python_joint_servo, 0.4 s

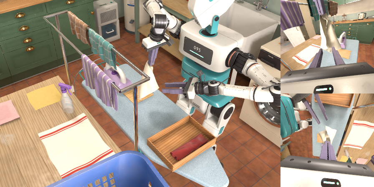R joints 137 3 -110 64 -48 109 -31, 440 -58 1247, -2 -21 -98, 100 -8 0, 2. L joints 112 63 -126 142 -9 -14 97, 400 20 1105, 46 -84 -28, -88 -48 -1, 41. Torso joints 396. Base. Camera 1276 843 2102, -49 -58 -66, -76 65 -1
right.servo_j([2.383, 0.056, -1.915, 1.116, -0.842, 1.903, -0.537])
right.gripper.move(0.002)
left.servo_j([1.955, 1.107, -2.191, 2.479, -0.156, -0.252, 1.686])
left.gripper.move(0.041)
torso.move(0.396)
base.move(0.000, 0.000, 0.000)

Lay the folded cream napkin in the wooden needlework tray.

right.gripper.move(0.003)
left.servo_j([1.782, 0.902, -2.062, 2.424, -0.179, -0.506, 1.739])
